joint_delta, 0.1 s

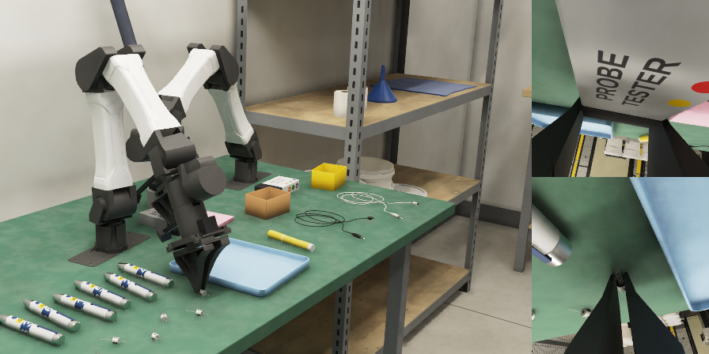R joints -20 -6 138 21 89 0, 333 -396 14, 44 -15 -88, 34 94 1, 8. L joints 90 34 86 49 128 75, 135 -141 21, 62 -14 -77, 19 98 -3, 56. Camera 983 -1456 582, -42 86 -28, 89 45 3

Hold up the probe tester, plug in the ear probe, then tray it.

R500500498504500500492 L483496483533473509490
